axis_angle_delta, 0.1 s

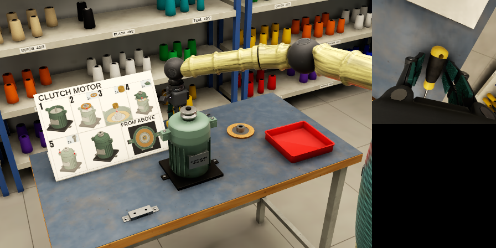R 1004 -203 20, 0 0 -100, 94 -35 0, 52. Base. Camera -16 837 882, 59 -63 -52, -74 -67 -3

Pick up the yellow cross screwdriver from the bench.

position: -0.1 0.0 -0.6
base: 0.0 0.0 0.0
